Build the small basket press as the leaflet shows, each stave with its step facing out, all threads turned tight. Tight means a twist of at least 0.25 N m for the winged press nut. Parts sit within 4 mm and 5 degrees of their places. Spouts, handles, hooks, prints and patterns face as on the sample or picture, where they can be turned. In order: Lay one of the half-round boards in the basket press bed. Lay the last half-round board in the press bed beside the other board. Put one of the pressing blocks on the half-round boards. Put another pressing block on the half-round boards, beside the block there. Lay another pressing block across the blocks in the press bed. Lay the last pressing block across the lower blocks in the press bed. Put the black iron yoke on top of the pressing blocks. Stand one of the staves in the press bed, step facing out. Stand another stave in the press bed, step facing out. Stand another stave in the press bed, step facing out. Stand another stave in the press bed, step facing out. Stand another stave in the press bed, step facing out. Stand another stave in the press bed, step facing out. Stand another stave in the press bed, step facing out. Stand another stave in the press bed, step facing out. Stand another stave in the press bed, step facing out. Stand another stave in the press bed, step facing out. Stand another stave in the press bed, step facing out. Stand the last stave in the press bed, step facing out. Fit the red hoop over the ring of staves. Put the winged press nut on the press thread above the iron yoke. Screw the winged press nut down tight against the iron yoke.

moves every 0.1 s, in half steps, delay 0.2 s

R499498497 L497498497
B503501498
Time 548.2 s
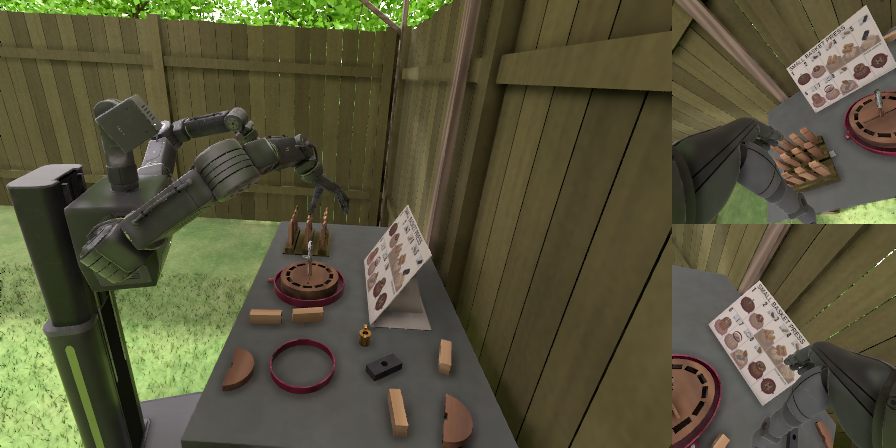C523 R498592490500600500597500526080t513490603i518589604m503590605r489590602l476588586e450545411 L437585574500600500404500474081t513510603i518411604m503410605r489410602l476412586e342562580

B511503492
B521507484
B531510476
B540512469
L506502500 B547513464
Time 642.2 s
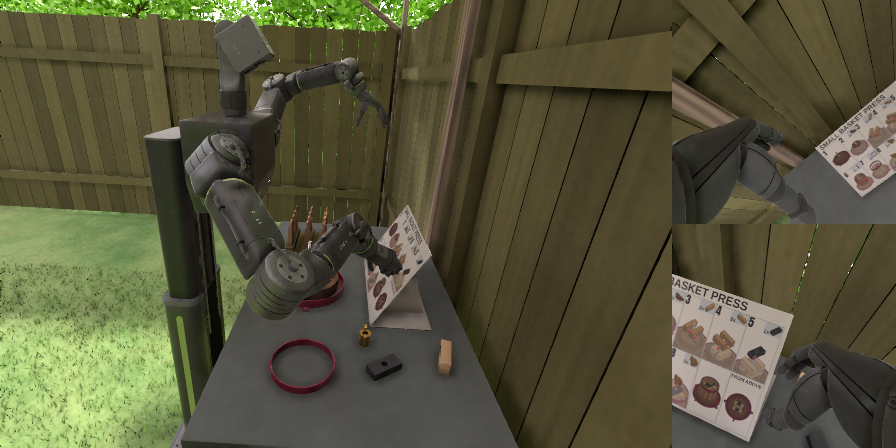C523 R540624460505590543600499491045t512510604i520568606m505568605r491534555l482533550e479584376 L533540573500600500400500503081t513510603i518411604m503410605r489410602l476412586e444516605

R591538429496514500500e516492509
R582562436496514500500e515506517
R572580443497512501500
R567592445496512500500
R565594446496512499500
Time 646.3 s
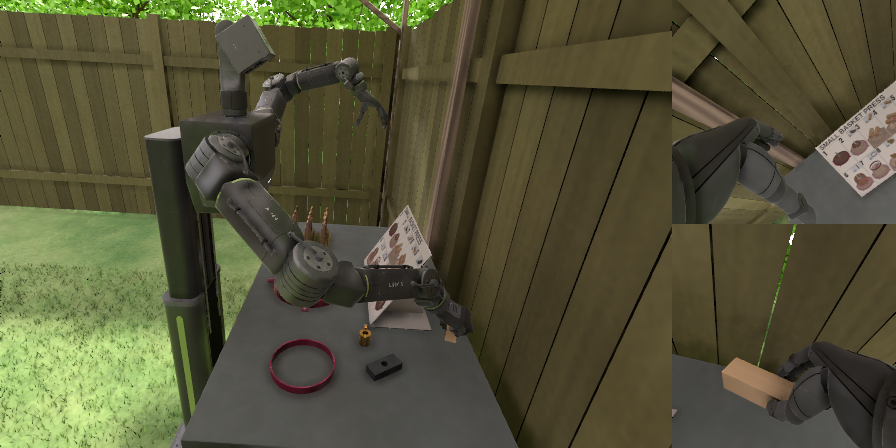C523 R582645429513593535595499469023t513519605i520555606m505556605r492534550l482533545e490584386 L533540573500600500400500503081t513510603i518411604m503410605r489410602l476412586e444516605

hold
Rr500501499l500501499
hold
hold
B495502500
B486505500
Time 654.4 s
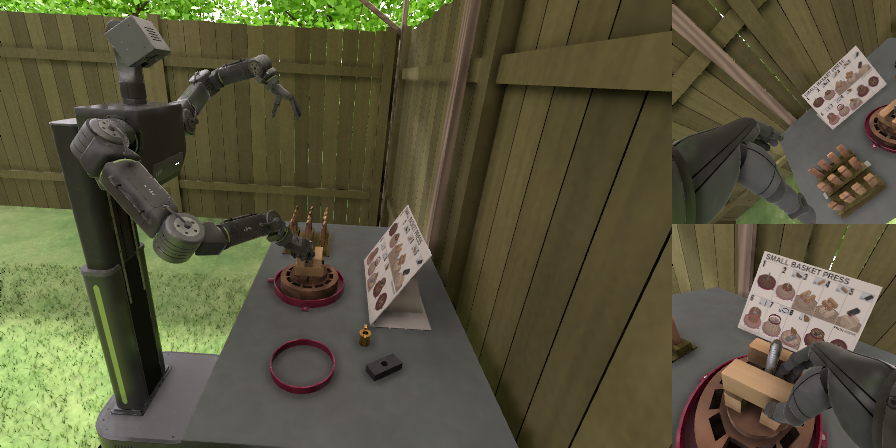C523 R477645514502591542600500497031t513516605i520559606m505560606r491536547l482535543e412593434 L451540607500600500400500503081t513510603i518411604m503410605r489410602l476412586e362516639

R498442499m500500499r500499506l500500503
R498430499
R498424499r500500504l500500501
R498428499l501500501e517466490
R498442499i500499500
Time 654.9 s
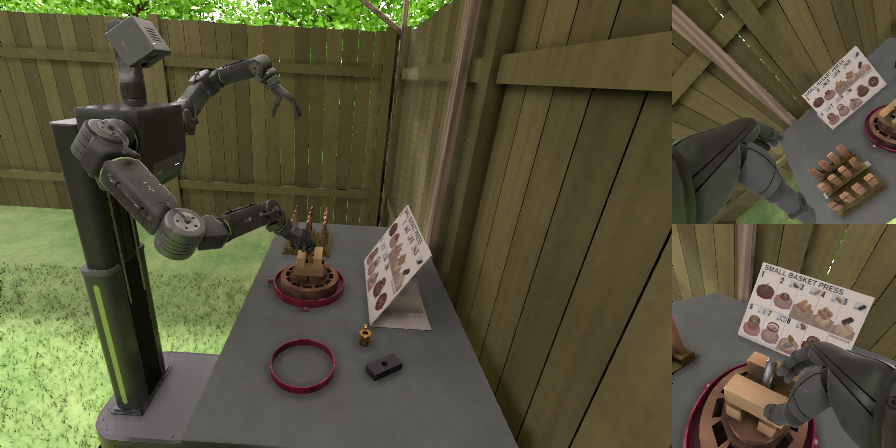C523 R477635514502591542600500496036t513515605i520564605m505564605r491534553l481534548e414589431 L451540607500600500400500503081t513510603i518411604m503410605r489410602l476412586e362516639

R496462499l501500501
R497480497
hold
Rl500499501
hold
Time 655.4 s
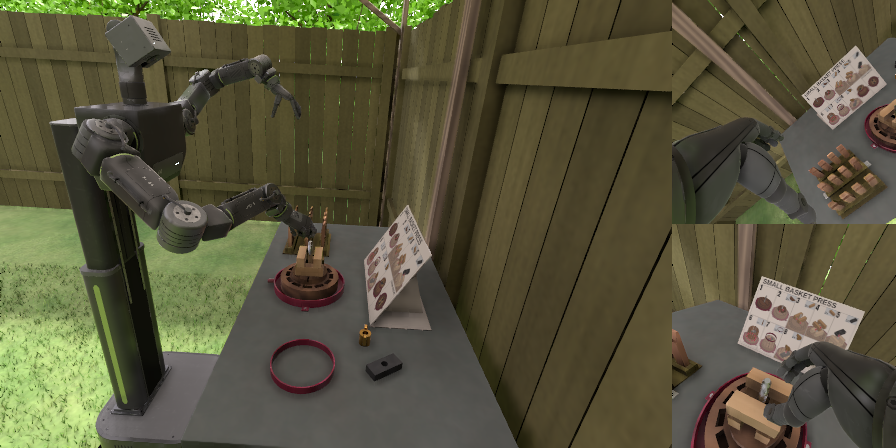C523 R477624514502591542600500497036t513515605i520563605m505564605r491534555l482534549e416584430 L451540607500600500400500503081t513510603i518411604m503410605r489410602l476412586e362516639

hold
B502501499
B508503494
B517507488
B526511481
B533514476
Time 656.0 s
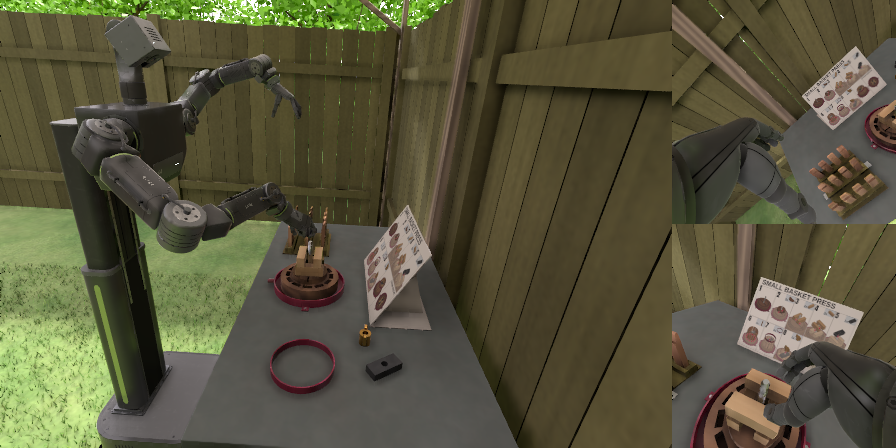C523 R478623514502591542600499496036t513515605i520563605m505564605r491534556l482533550e417584429 L452539606500600500400500504081t513510603i518411604m503410605r489410602l476412586e365516639

B540516471
B546518467
B551519464
B554520462
B555521461
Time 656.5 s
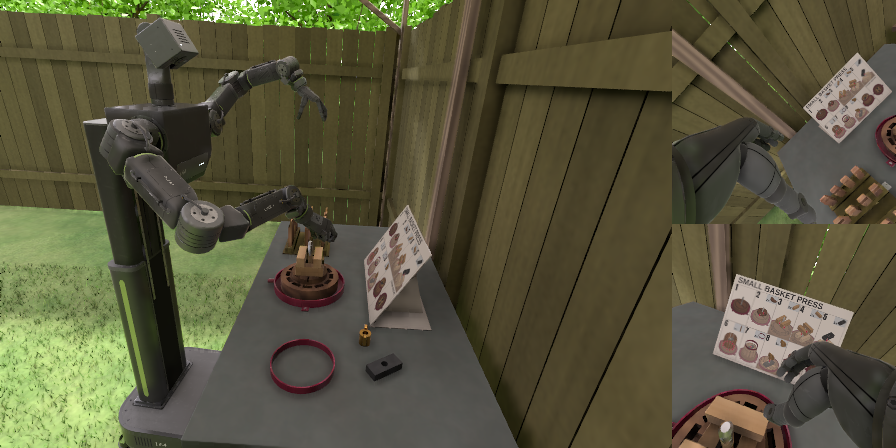C523 R497624508506591542599500486036t513515605i520563605m505564605r491534556l482533550e428584429 L481540602500600500401500513081t513510603i518411604m503410605r489410602l476412586e396516643

B554521460
B553520461
B550519464
B546518468
B540516471
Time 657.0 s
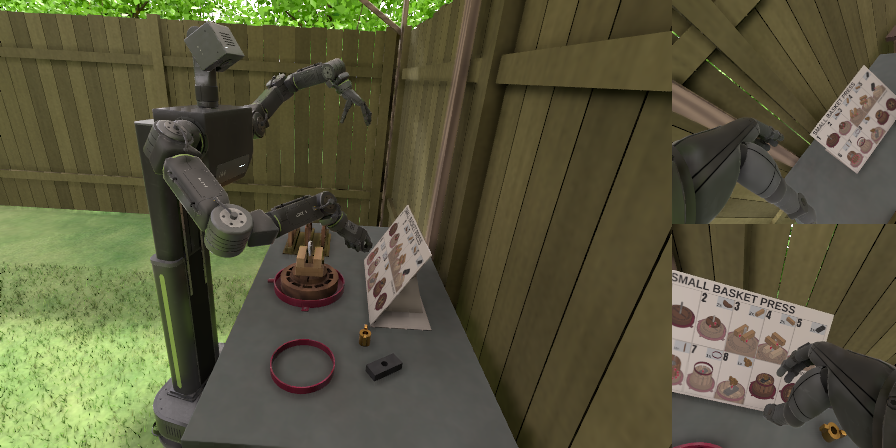C523 R525624494512591541596500472036t513515605i520563605m505564605r491534556l482533550e444584427 L523540590500600500404500528081t513510603i518411604m503410605r489410602l476412586e445516643

B533513476
B525510482
B517507488
B508504494
hold
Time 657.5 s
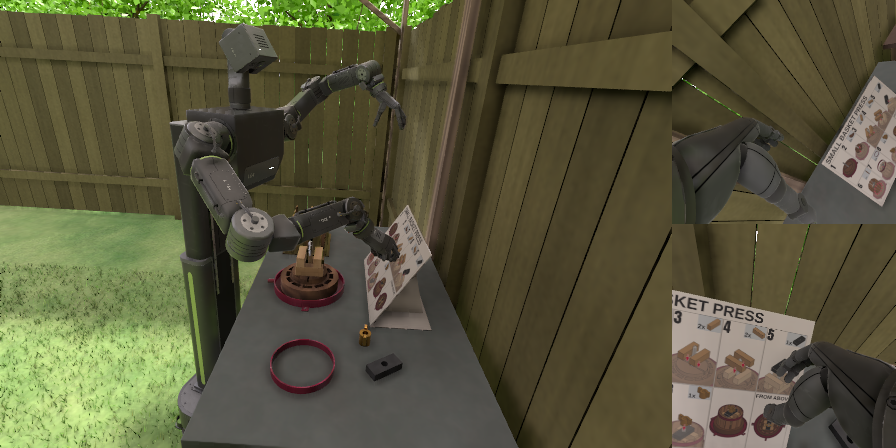C523 R543624482516591539593500462036t513515605i520563605m505564605r491534556l482533550e455584423 L551540577499600500407500537081t513510603i518411604m503410605r489410602l476412586e478516639

hold
hold
hold
hold
hold
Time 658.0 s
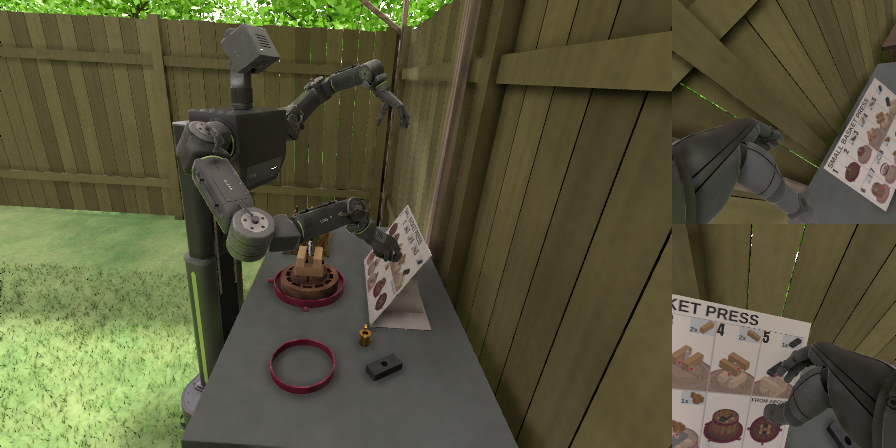C523 R543623481517591539592499461036t513515605i520563605m505564605r491534556l482533550e456584423 L552539576500600500408500538081t513510603i518411604m503410605r489410602l476412586e481516638

hold
hold
hold
hold
hold
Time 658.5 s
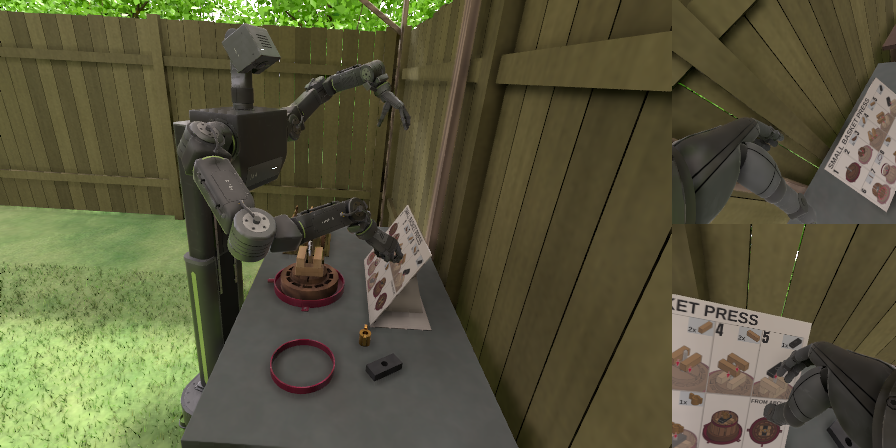C523 R544624481517591539592500461036t513515605i520563605m505564605r491534556l482533550e456584423 L553540576500600500408500538081t513510603i518411604m503410605r489410602l476412586e481516638

R498502484497506501500t499499500i500501500m500501500
R494504465492512503500t499494500i500507500m500507500
R493508437487520506500t500489500i500511500m500511500
R491512415484528509500
R491526397480534512500t500494500
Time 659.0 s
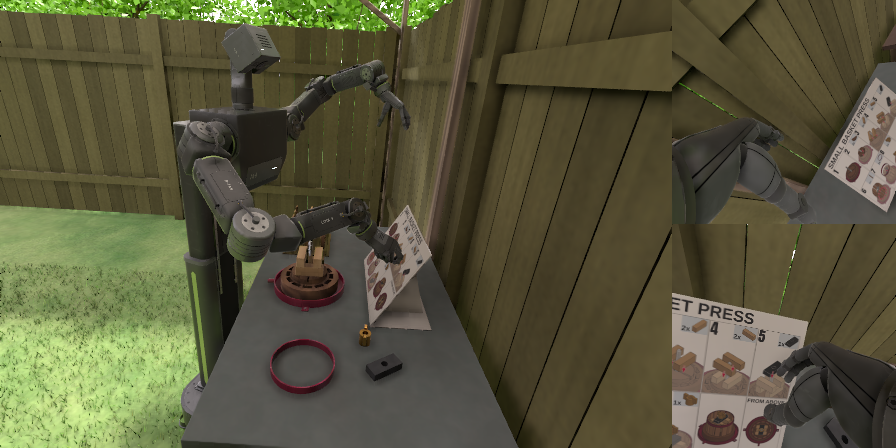C523 R544624478517591537591500458039t513514605i520565605m505565605r491534556l482533550e456584423 L553540576500600500408500538081t513510603i518411604m503410605r489410602l476412586e481516638

R491542389479538515500e492496493
R491564393479538515500e498502499
R492580402481534514500
R493592409483532515500
R493596411485530516500
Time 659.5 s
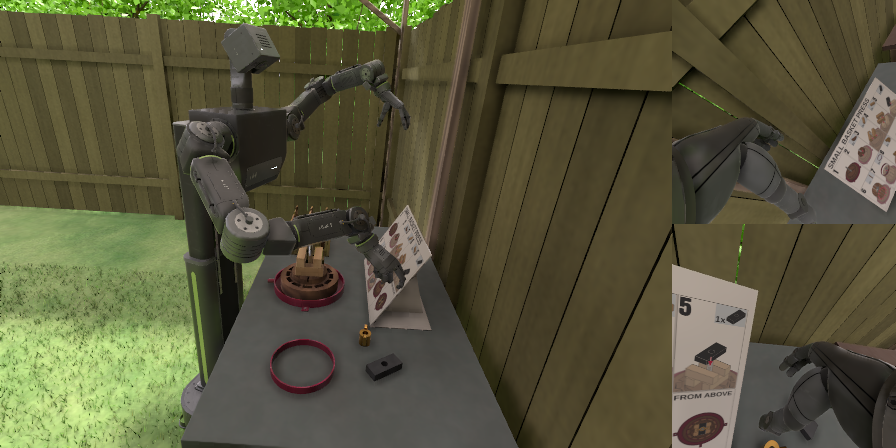C523 R543632456515597519578500437057t513504605i520574605m505575605r491534556l482533550e453583421 L553540576500600500408500538081t513510603i518411604m503410605r489410602l476412586e481516638

R492598413485530516500
R493596415488528514500
R494588422488526513500
R494576433491522512500e529514540
R496556451492518510500
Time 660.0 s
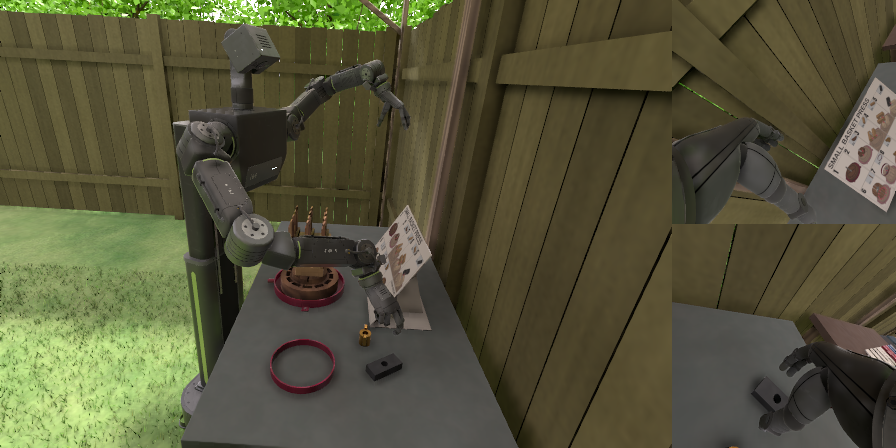C523 R541653436507600506561501421057t512504605i520574605m505575605r491534556l482533550e455588426 L553540576500600500408500538081t513510603i518411604m503410605r489410602l476412586e481516638

R496534468495512507500
R496516483497506503500
R496506494
hold
hold
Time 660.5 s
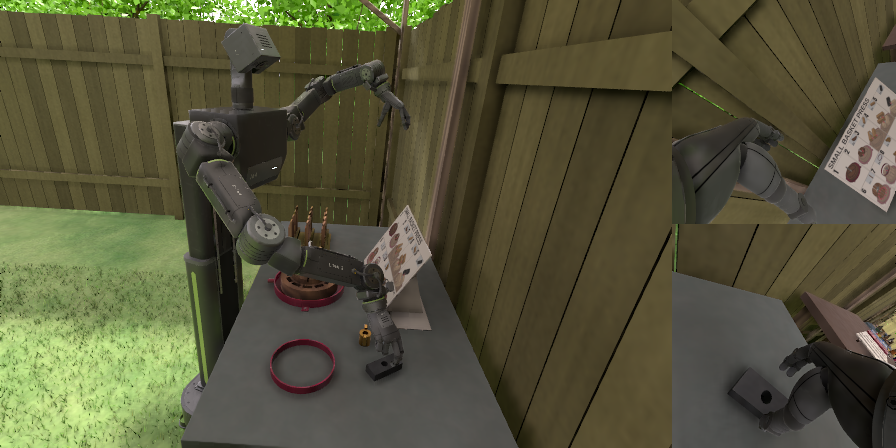C523 R541665425500600501551500414057t512504605i520574605m505575605r491534556l482533550e460590432 L553540576500600500408500538081t513510603i518411604m503410605r489410602l476412586e481516638

hold
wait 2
R500500500
hold
hold
R497498501
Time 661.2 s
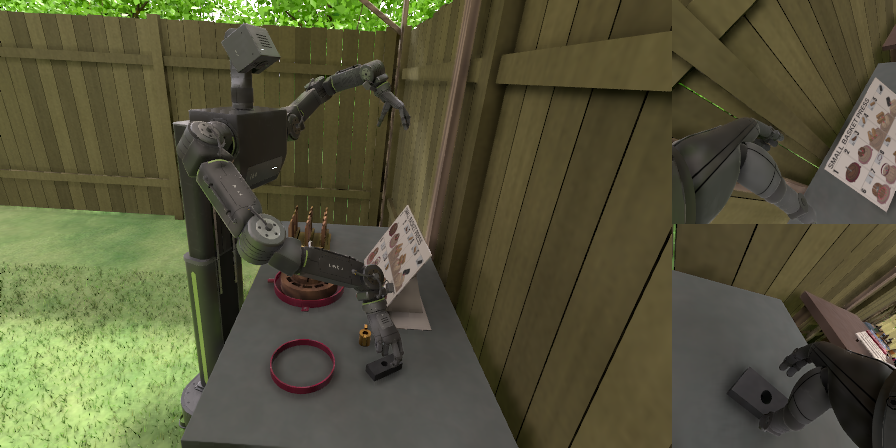C523 R541665425500600500550500414057t512504605i520574605m505575605r491534556l482533550e460591433 L553540576500600500408500538081t513510603i518411604m503410605r489410602l476412586e481516638

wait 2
R496512499t500501500i500497500m500497500
R494528498t500504500m500496500
R494540498
R494542498i500496500m500495500
R496538499t500504500i500495500m500495500
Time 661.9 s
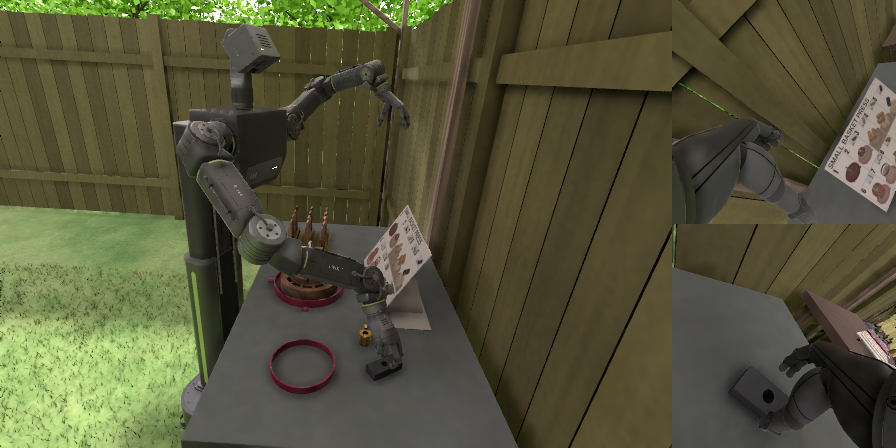C523 R541667425500600500551500414055t513505605i520572605m505573605r491534556l482533550e460591434 L553540576500600500408500538081t513510603i518411604m503410605r489410602l476412586e481516638

R496530499i500495500m500495500
R498518499t500503500i500495500m500495500
Rt500504500i500495500m500495500
Rt500504500i500495500m500495500
Rt500504500i500495500m500500501
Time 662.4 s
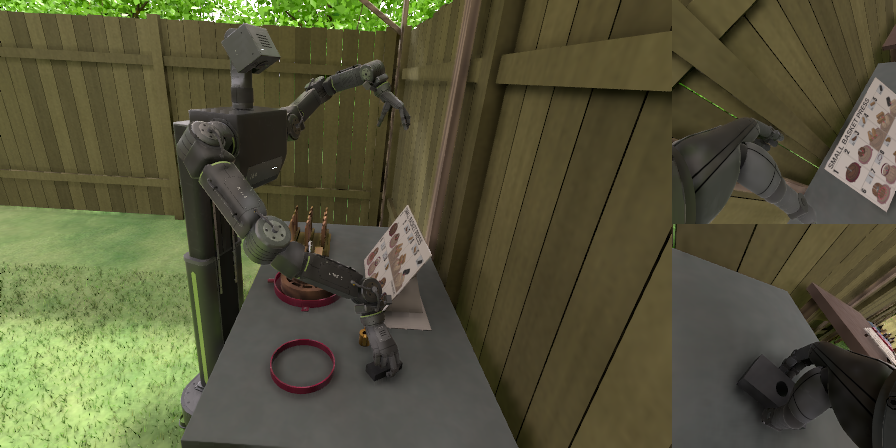C523 R540675425500600500551500414043t513510605i520566605m505566605r491534556l482533550e462594439 L553540576500600500408500538081t513510603i518411604m503410605r489410602l476412586e481516638

Rt500504500i499500500m500501500
Rt500504499i499498499m500498499
R496498500t501513498i499493499m500493498r500500498l500501498
Rt502521495i499488498m500488497l501500498
Rt502523494i499486497m500487496r500500497
R497494501t502524494i499486497m499487496l501501498
R497476503500498500500r500500498l501500498
R493454506501492498500r500500498
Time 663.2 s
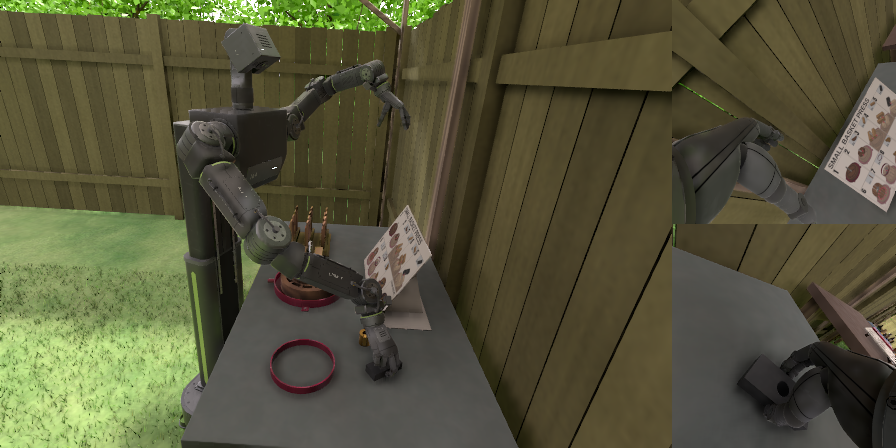C523 R540676425500600500551500414034t513515604i520562605m506563605r491534554l482533548e462594439 L553540576500600500408500538081t513510603i518411604m503410605r489410602l476412586e481516638

R484426524501478498500r500500498l500500498
R469412546500464500500e451468418
R455408570500444500500t502525493r500500498l500500498e443464417
R441418588500430500500e442464425
R436430601502420501500m500489497r500501498l500501498e445466437
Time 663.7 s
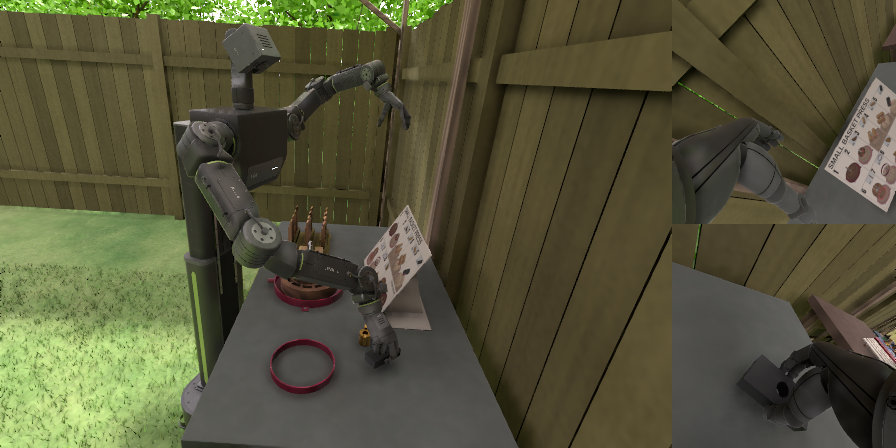C523 R539666429501600500560500420034t513515605i520562605m505562605r492534551l482533545e456592429 L553540576500600500408500538081t513510603i518411604m503410605r489410602l476412586e481516638

R434438607502416501500e454466449
R433444609502416501500e463464457
R430444610500416500500m500488496r500501498l500501499e473464465
R432446611500414500500e483464472
R432446611502414501500e494462478
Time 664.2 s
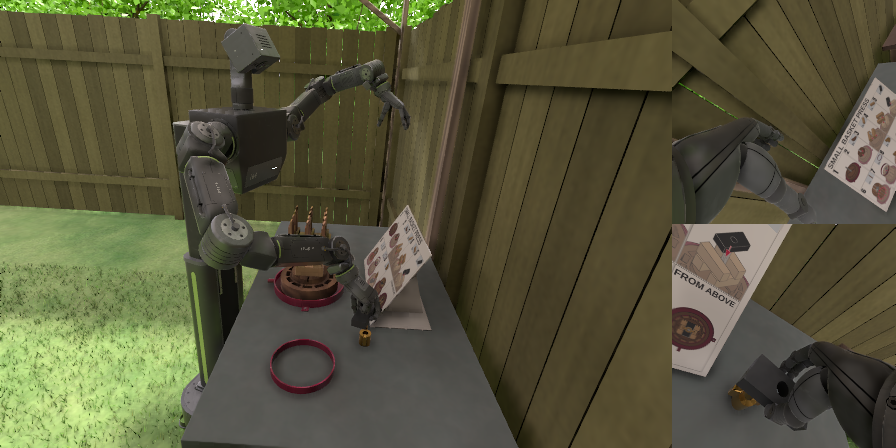C523 R525651450501600500594499466034t513515605i520562605m505562605r492535549l482534543e444584415 L553540576500600500408500538081t513510603i518411604m503410605r489410602l476412586e481516638

R433444609502414501500e505458483
R433444609502414501500
R433444609502414501500
R435444610500414500500
R435444610500414500500
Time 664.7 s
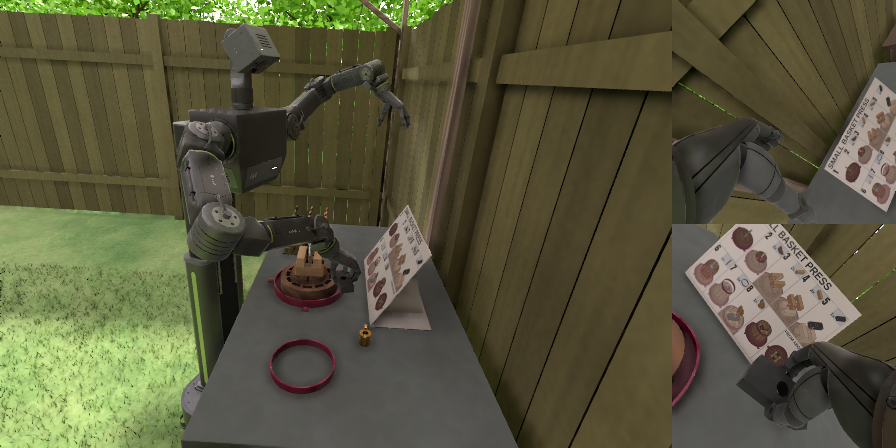C523 R511639474501600500595499530034t513515605i521562605m506562605r492535547l482535542e442576410 L553540576500600500408500538081t513510603i518411604m503410605r489410602l476412586e481516638

R434446611500414500500e568448519
R432450611502414501500
R432456611502414501500
R434470607502416501500
R438482600500422500500
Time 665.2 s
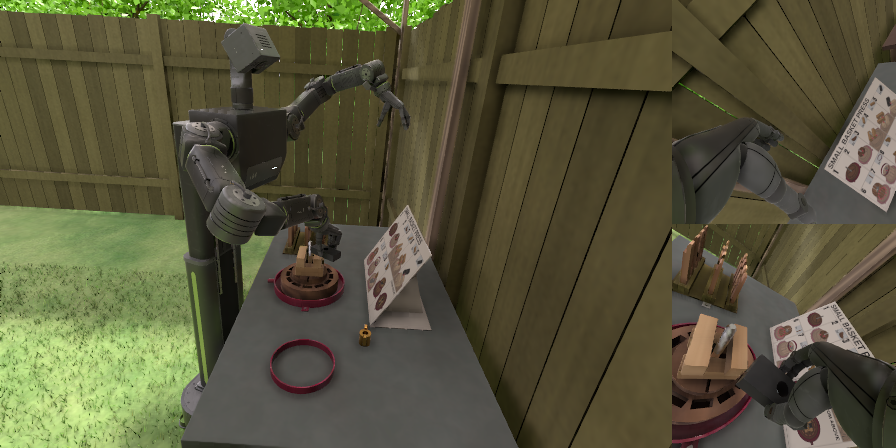C523 R497628499501600500558500582034t513515605i521562605m506562605r492535547l482535542e454566413 L553540576500600500408500538081t513510603i518411604m503410605r489410602l476412586e481516638

R451494579500436500500
R464502557502454501500
R478502532502474501500
hold
hold
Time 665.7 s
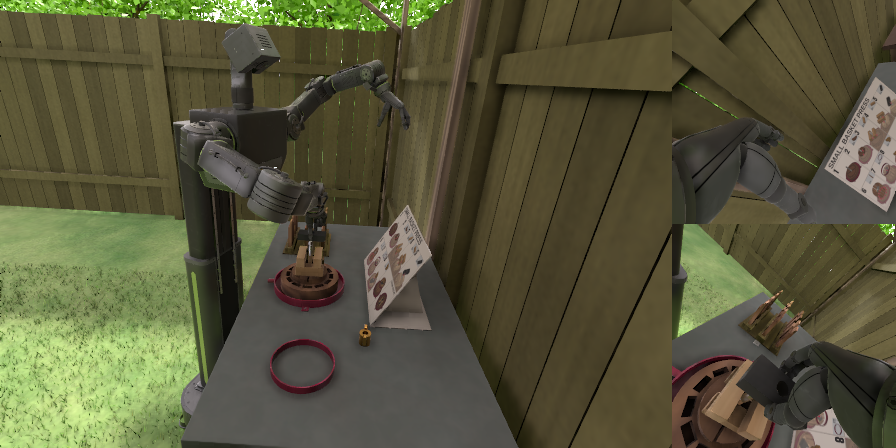C523 R485625519501600500507500600034t513515605i521562605m506562605r492535547l482535542e470561425 L553540576500600500408500538081t513510603i518411604m503410605r489410602l476412586e481516638

hold
hold
R497504501
R499514502500502500500
R499520502
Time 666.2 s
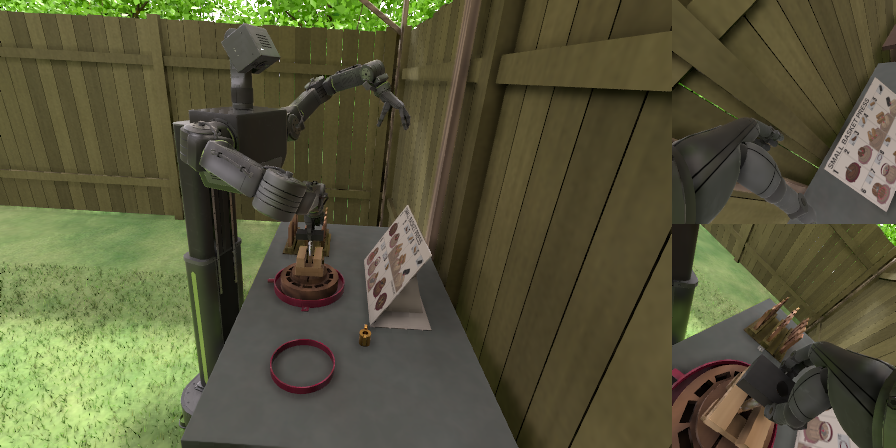C523 R484626520500600500503500600034t513515605i521562605m506562605r492535547l482535542e471561427 L553540576500600500408500538081t513510603i518411604m503410605r489410602l476412586e481516638

R499520502498502499500
R497520501
R497520501
R496522499
R496526499
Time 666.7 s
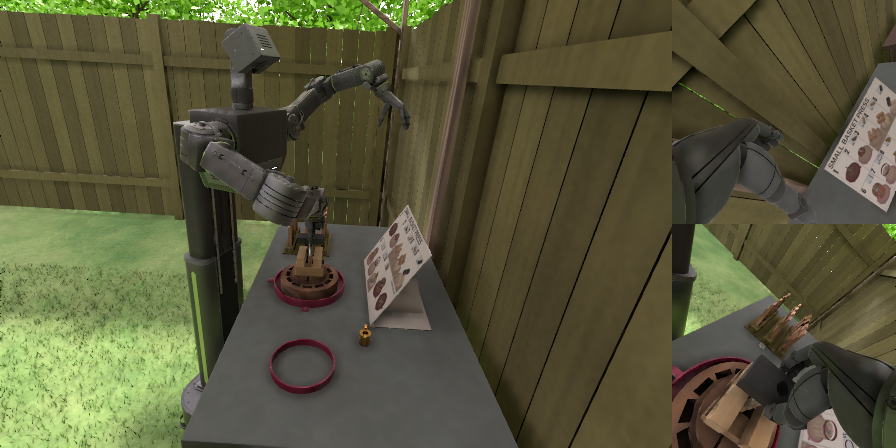C523 R484630521500600500504500600034t513515605i521562605m506562605r492535547l482535542e472564428 L553540576500600500408500538081t513510603i518411604m503410605r489410602l476412586e481516638

R496530499e500514506
R498532499e501516509
R498528499e501512507
R496520499
R496510499
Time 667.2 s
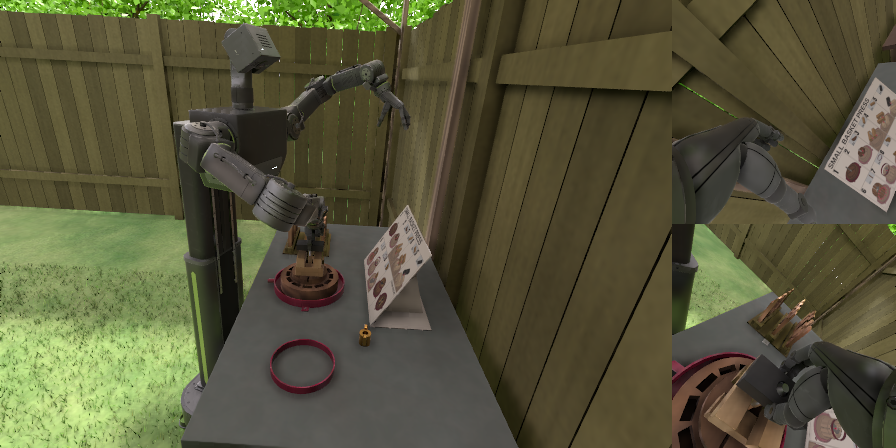C523 R484637521500600499504501600034t513515605i521562605m506562605r492535547l482535542e471568429 L553540576500600500408500538081t513510603i518411604m503410605r489410602l476412586e481516638

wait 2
Rt502519496i499490498m499491497r500501500
Rt501506499i500497499m500497499r500501500
R498496499t500499500i500501500m500501500r500499500
Rt500499500i500501500m500501500r500499500
Rt500499500i500502500m500502500
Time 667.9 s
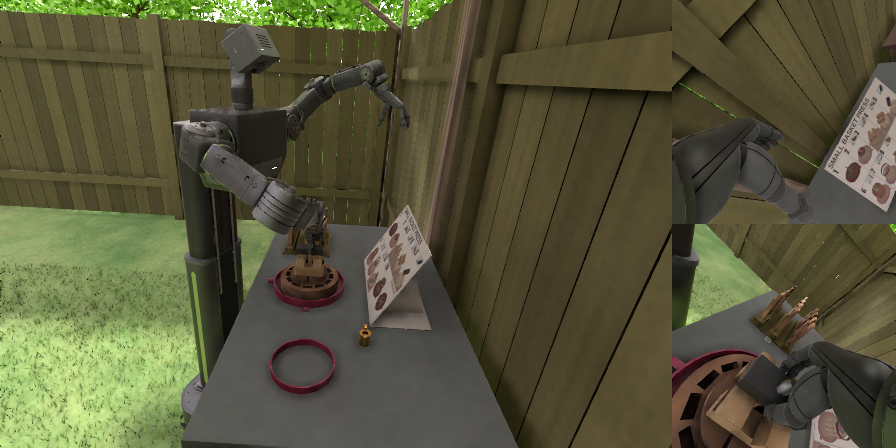C523 R484640521500600499504501600036t513514605i521563605m506563605r492536547l482535542e471570430 L553540576500600500408500538081t513510603i518411604m503410605r489410602l476412586e481516638

R496494499t500498500i500502500m500502500
R496486499t500495500i500506500m500505500r500500501l500499501
R496476499t500494500i499506500m500506500r500498502l501498502
R498464499t500496500r500499505l500499503
R498452495500502500500r500499504l500499503
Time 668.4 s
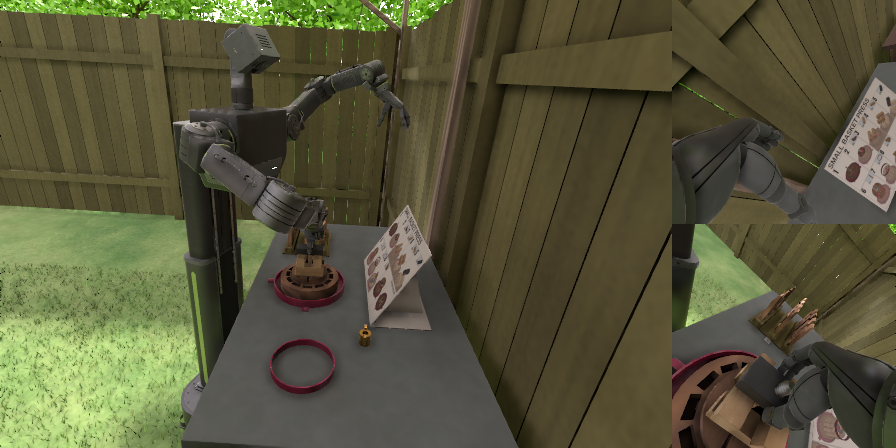C523 R484639521500600499504501600044t513510605i521567605m506567605r492535548l482535543e471569430 L553540576500600500408500538081t513510603i518411604m503410605r489410602l476412586e481516638

R498438478500508500500l500499505
R497430454500516500500t500501500m499500500r500500502
R498442419500526500500
R496460391502534501500r500500502
R499476374502540501500r500500502l501500501
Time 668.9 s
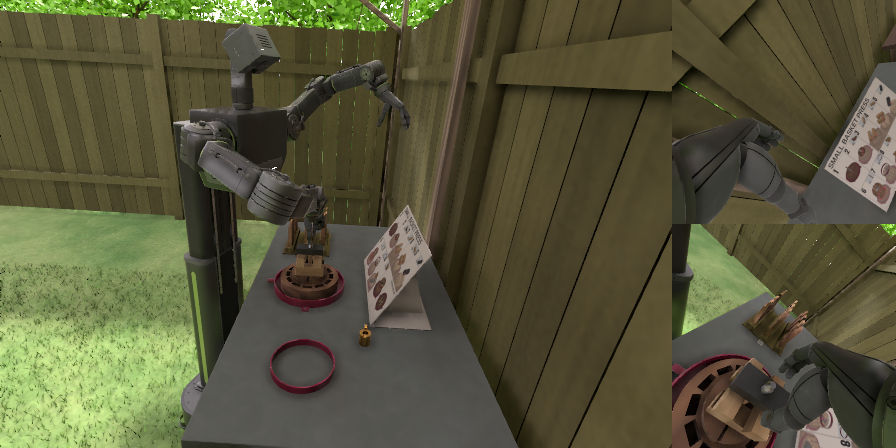C523 R484626516501600499510501599050t512508605i520570605m505571605r492534553l482532549e469562425 L553540576500600500408500538081t513510603i518411604m503410605r489410602l476412586e481516638

R498482370500542500500e379470419
R498486370499542502500e377466431
R500486371499542502500r500500501e374466443
R500484371499542502500
R501480369498542499500
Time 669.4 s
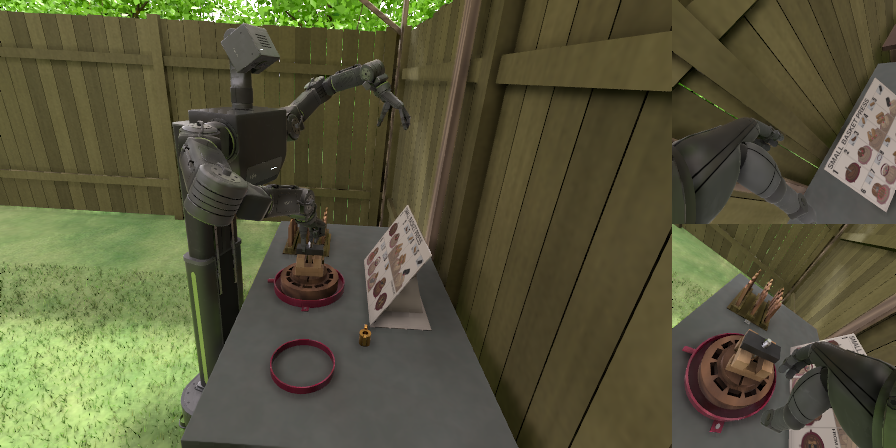C523 R485621488500600500540500592050t513508605i520570605m505571605r492534555l482532550e445555406 L553540576500600500408500538081t513510603i518411604m503410605r489410602l476412586e481516638

R499478368498542499500
R499476368500542500500
R498474370499542502500
R500472371499542502500
R501468373497542501500
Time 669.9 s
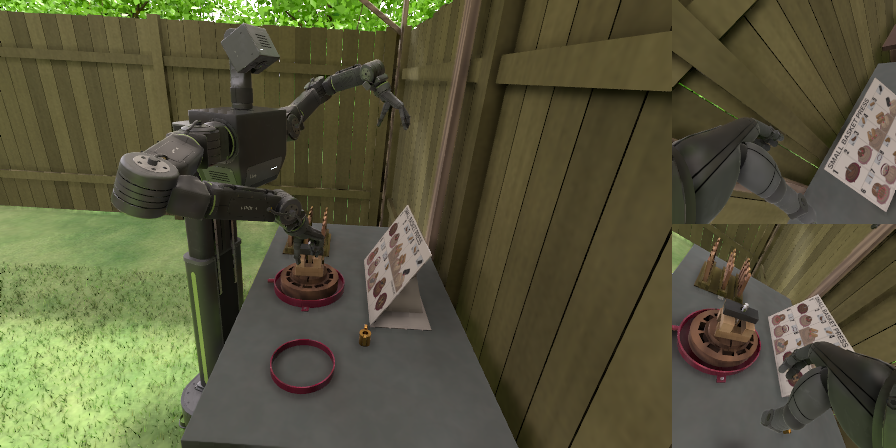C523 R485616459500600501567499574050t513508605i520570605m505571605r492533555l483532550e417550399 L552540576500600500408500538081t513510603i518411604m503410605r489410602l476412586e481516638

R501468373498542499500
R499466373498542499500
R499466374500540500500
R500470388500536500500
R499474405500532500500
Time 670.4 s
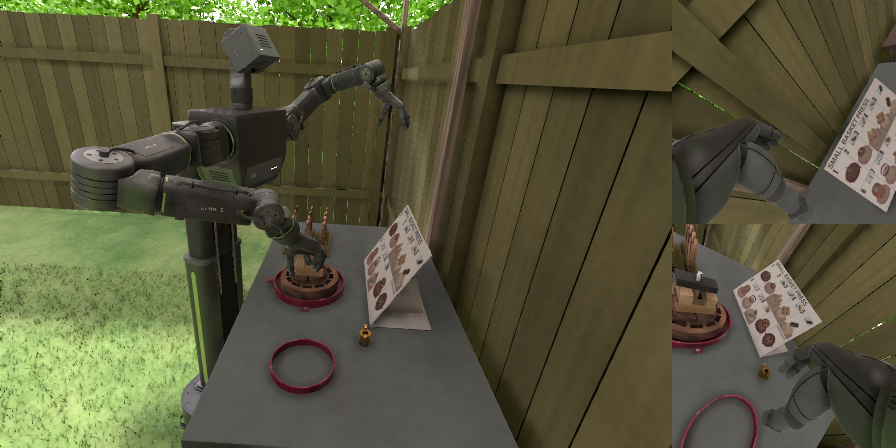C523 R486609431500600500587500549050t513508605i520570605m505571605r492533555l483532550e397548400 L553540576500600500408500538081t513510603i518411604m503410605r489410602l476412586e481516638

R500480431498524499500
R499486454498516499500
R498492478
hold
hold
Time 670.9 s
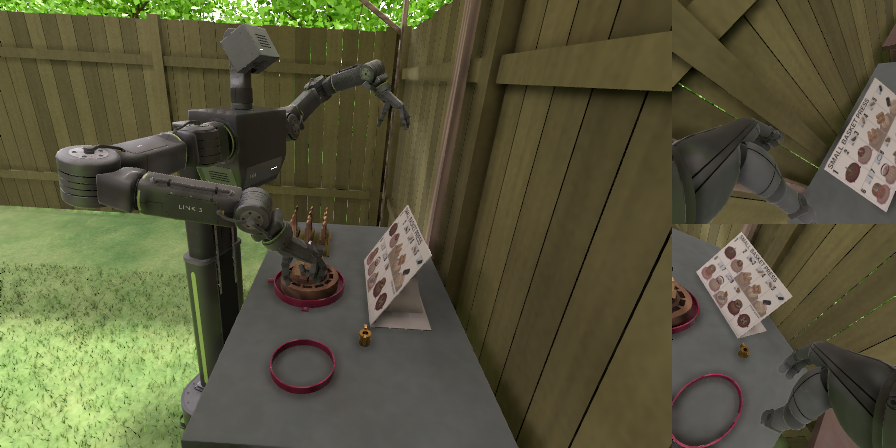C523 R486605414500600501595499531050t513508605i520570605m505571605r492533555l483532550e391548402 L553540576500600500408500538081t513510603i518411604m503410605r489410602l476412586e481516638

hold
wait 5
B499497500
B498488500
B496476500
R494502493 B494464499
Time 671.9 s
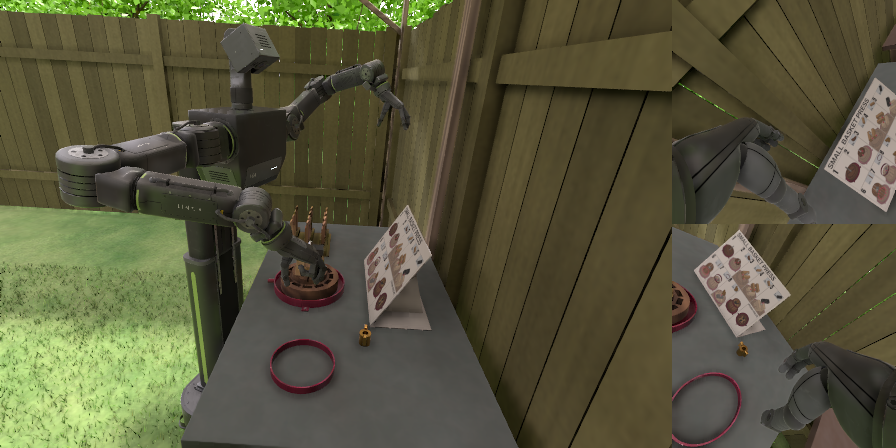C523 R486605413500600500595500530050t513508605i520570605m505571605r492533555l483532550e391548402 L552540576500600500408500538081t513510603i518411604m503410605r489410602l476412586e481516638

B492454499
B491447499
B491444499
B491444499
B491446500
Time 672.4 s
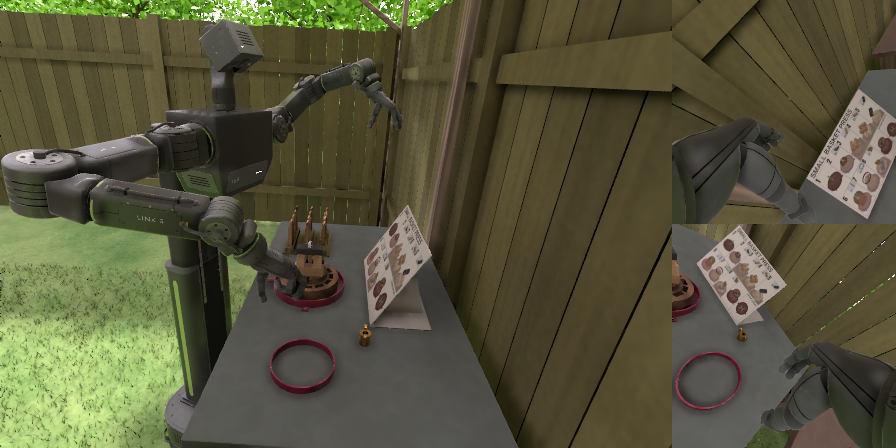C523 R474605395500600500595499530050t513508605i520570605m505571605r492533555l483532550e379548384 L541540557500600500408500539081t513510603i518411604m503410605r489410602l476412586e470516620

B492451500
B493460499
B495470499
B497482500
hold
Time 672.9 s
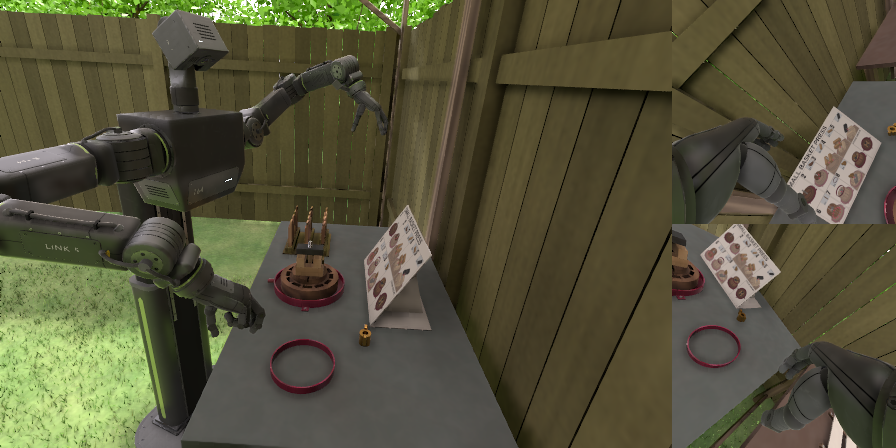C523 R459605370501600501595499530050t513508605i520570605m505571605r492533555l483532550e364548360 L526539532500600500408500539081t513510603i518411604m503410605r489410602l476412586e455516596

hold
hold
hold
hold
hold
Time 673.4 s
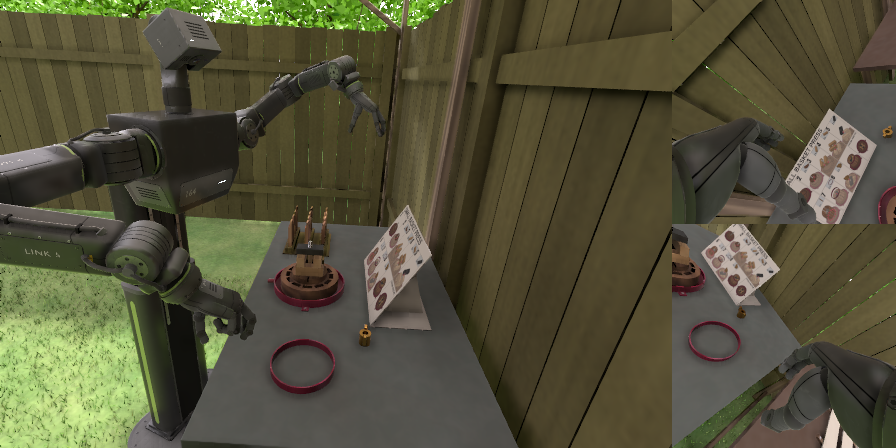C523 R457605368500600500595500530050t513508605i520570605m505571605r492533555l483532550e362548356 L525540531500600500408500539081t513510603i518411604m503410605r489410602l476412586e453516592

hold
hold
hold
hold
Lr500503501
